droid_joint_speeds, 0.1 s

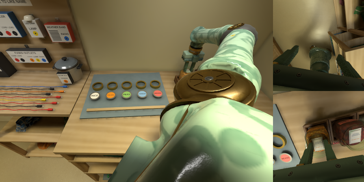R joints 74 102 -101 49 138 -84 22, 132 -798 134, -1 1 -100, -82 -57 1, 30. L joints 62 -23 21 65 40 -164 66, 570 149 186, -3 0 -100, 0 -100 0, 110. Torso joints 400. Base. Head -59 45. Camera 88 -70 580, 36 -61 -70, -86 -51 0

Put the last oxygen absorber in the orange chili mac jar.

[-0.01, 0.01, 0.01, 0.03, -0.02, 0.01, 0.02, 0.60, 0.00, 0.00, 0.00, 0.00, 0.00, 0.00, 0.00, 0.00, 0.000, 0.000, 0.000, 0.00, 0.00, 0.00]
